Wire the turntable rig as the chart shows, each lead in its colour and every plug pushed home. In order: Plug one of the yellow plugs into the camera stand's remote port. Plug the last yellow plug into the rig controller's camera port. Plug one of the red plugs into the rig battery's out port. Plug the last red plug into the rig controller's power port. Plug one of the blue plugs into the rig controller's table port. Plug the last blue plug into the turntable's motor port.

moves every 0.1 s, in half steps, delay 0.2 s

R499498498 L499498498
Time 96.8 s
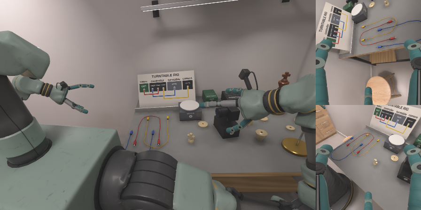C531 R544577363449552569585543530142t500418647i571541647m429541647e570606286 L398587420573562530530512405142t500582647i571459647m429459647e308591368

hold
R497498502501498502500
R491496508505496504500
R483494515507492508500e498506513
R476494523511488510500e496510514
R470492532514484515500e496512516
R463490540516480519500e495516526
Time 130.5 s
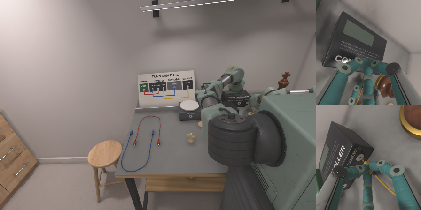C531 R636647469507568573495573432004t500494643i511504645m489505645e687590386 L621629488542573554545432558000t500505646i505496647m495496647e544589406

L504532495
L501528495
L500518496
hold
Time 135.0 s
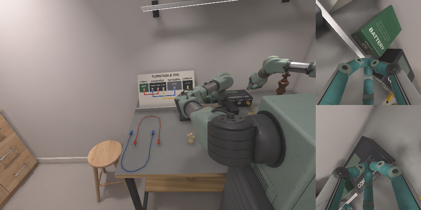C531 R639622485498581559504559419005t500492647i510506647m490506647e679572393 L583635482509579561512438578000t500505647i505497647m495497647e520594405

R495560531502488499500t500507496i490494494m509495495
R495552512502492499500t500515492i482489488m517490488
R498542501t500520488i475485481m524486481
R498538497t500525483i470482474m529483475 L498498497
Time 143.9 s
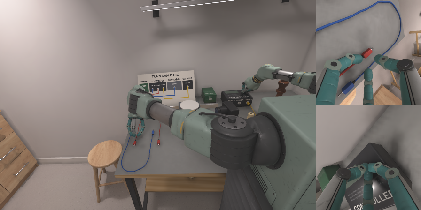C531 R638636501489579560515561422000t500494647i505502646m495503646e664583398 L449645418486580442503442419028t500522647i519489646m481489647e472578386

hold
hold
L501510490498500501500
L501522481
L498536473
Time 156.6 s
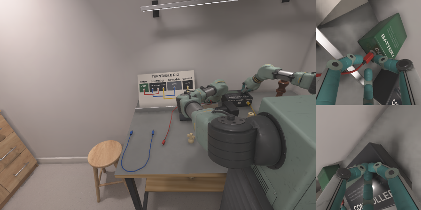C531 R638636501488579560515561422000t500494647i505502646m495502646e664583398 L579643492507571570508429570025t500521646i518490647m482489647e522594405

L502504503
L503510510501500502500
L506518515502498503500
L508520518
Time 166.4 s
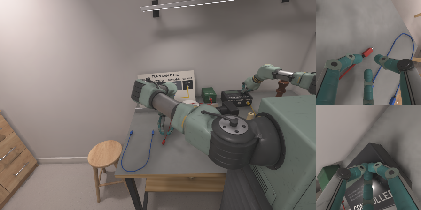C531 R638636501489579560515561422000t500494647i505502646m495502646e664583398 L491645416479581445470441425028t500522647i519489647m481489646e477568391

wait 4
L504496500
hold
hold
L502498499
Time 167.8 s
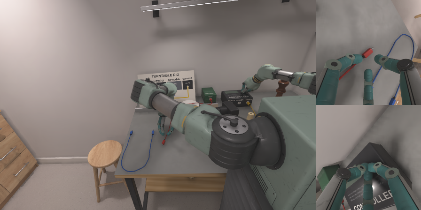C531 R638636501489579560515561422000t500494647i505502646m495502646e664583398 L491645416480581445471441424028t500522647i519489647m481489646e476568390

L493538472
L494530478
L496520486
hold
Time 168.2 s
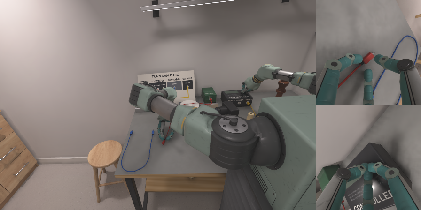C531 R638636501489579560515561422000t500494647i505502646m495502646e664583398 L490651412479581445471441424028t500522647i519489647m481489646e474571388

hold
L500504496t500496500i497500500m502500501
Lt500488500i490504501m508504501
L500502496m509504501
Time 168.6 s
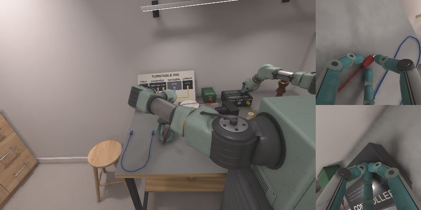C531 R638636501488579560515561422000t500494647i505502646m495502646e664583398 L490653411479581445471442424026t500522647i518491646m481490645e473572388

Lt500498499i498500499m502499500
Lt500493495i489504493m511504494
Lt500485491i479510485m521510486
L502498499t500480488i473514480m526514481
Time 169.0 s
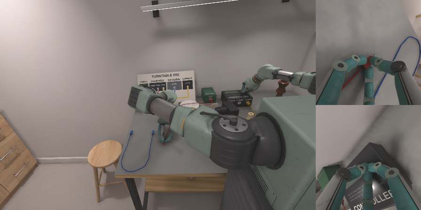C531 R638636501488579560515561422000t500494647i505502646m495502646e664583398 L490654410479581445471442424011t500513647i512495647m487494647e473572388

L502488499i474512481m525512482
L502478499t500484490
L502458499m526510482
L503444501t500491495i473510481
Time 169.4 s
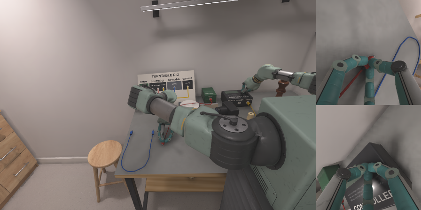C531 R638636501488579560515561422000t500494647i505502646m495502646e664583398 L489653410479581445471441424005t500508643i511498645m488497644e473572387

L503450501m527509481
L502466499
Li472509480
hold
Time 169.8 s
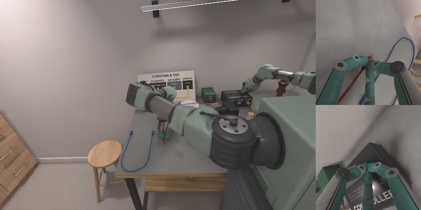C531 R638636501489579560515561422000t500494647i505502646m495502646e664583398 L490647410479581445471442424002t500504641i511498644m488497644e472568387

hold
Lt500493496i472508480m528508481
L501494502
L499478510501510502500
L500458523503520501500i471508479m529508480
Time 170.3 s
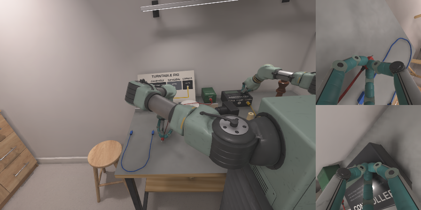C531 R638636501489579560515561422000t500494647i505502646m495502646e664583398 L489645410479581445471441424002t500504641i511497645m488496644e471567386

L499436547505534497500t500494497
L505422571507546496500i470508478m529508479
L515416593507556496500m530508479
L530416607507562496500t500495497
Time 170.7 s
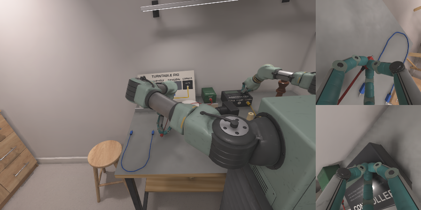C531 R638636501489579560515561422000t500494647i505502646m495502646e664583398 L489639414474582449463443427002t500504641i511497645m488496644e472564387

L555426609505564497500m529507479
L577436608504566495500t500496498
L597448599504566495500i470507478e596498557
L612458592505564497500m530507479e597506552
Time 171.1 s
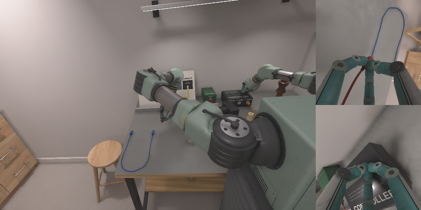C531 R638636501489579560515561422000t500494647i505502646m495502646e664583398 L493628430462584462441446440002t500504641i511497645m488496644e480559393

L622468582503562498500e600516548
L629476575506560499500t500497499e602514544
L634480568506558499500m530506479e605518541
L638486563506558499500i469507478
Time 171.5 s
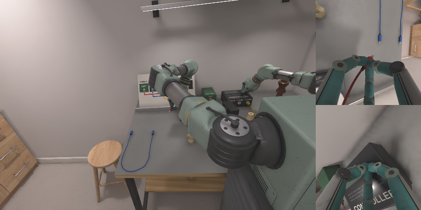C531 R638636501488579560515561422000t500494647i505502646m495502646e664583398 L507622443455586476425448460002t500504641i511497645m488496644e494558400

L642488556506558499500
L642492554505560497500t500498499i470506478
L644494548503564498500
L645498545504568500500i469506478
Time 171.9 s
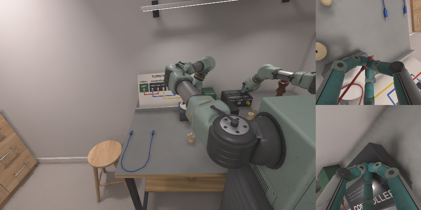C531 R638636501488579560515561422000t500494647i505502646m495502646e664583398 L530619455450586495415450486003t500504642i511497645m489496644e510560406

L645504538504572502500t500499500
L646508533505574504500
L646516524506576506500m530505479
L646522517506578506500
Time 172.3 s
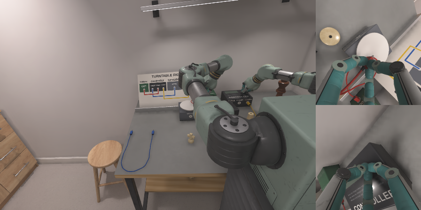C531 R638636501488579560515561422000t500494647i505502646m495502646e664583398 L552619463451586514415450516003t500505642i511497645m489496644e525565409

L646532508507580508500t500500501i469505478
L643540500508580507500
L640548495510580508500
L638554491511578507500t500501500m531505478
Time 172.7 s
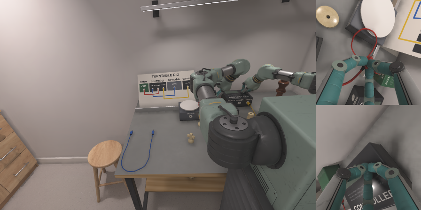C531 R638636501488579560515561422000t500494647i505502646m495502646e664583398 L574623466458584534430446547003t500505642i511497645m488496644e538572409

L636558490513578506500
L634562491515578505500t500501501i468505477
L630564493515576505500t500501501
L625566499516574504500
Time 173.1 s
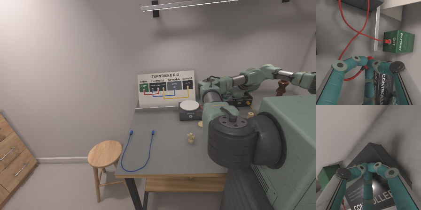C531 R638636501488579560515561422000t500494647i505502646m495502646e664583398 L596631466473580553456441568003t500505642i511497645m489496644e546581408

L610562510516568504500
L593558520517560502500t500501501
L566548529514550501500
L542536533512538500500
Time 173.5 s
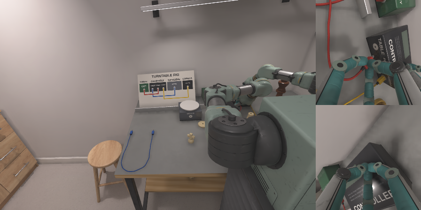C531 R638636501488579560515561422000t500494647i505502646m495502646e664583398 L615641467493575565485434574003t500505642i511497645m489495644e553589405

L521522525507524500500
L507510517
L501502506502506499500t500501501
hold
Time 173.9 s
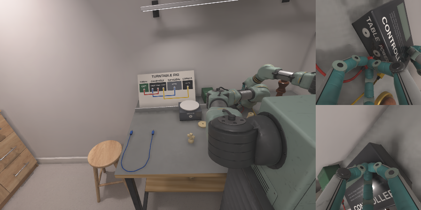C531 R638636501488579560515561422000t500494647i505502646m495502646e664583398 L623646471505572570499430572003t500506643i511497645m489495644e555593403

hold
hold
hold
hold
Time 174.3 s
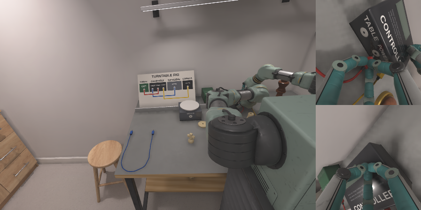C531 R638636501488579560515561422000t500494647i505502646m495502646e664583398 L623647472507571570501430571004t500506643i511497645m489495644e555593403

L496500500
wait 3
Lm531506478
L497498499
hold
hold
L499496503503492501500
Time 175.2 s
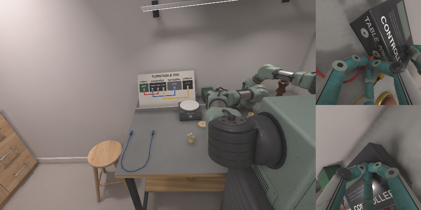C531 R638636501488579560515561422000t500494647i505502646m495502646e664583398 L623647472507571570501430571004t500506643i511497645m489496644e555593403

L502496508503488501500
L503496510503488501500
L503496510
L501498509503496501500
L498500508507498500500
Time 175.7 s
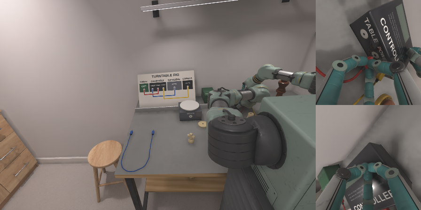C531 R638636501488579560515561422000t500494647i505502646m495502646e664583398 L623646473504570571498429570004t500506643i511497645m489496644e557593403

L498502508509500499500
L498502508511500498500
L497502511
L496500514
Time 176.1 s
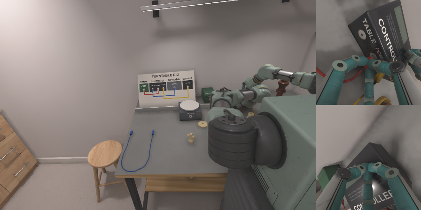C531 R638636501488579560515561422000t500494647i505502646m495502646e664583398 L623646474503568573497427569004t500506643i511497645m489495644e559593402

L497500515503498501500
L497500518
L498500520
L496500521
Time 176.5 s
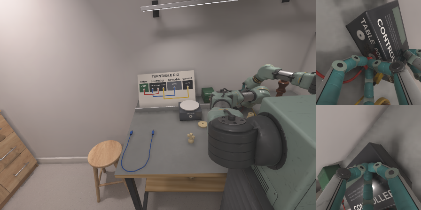C531 R638636500488579560515561422000t500494647i505502646m495502646e664583398 L624647475503566575497425567004t500506643i511496644m489495644e559594402

hold
hold
hold
hold
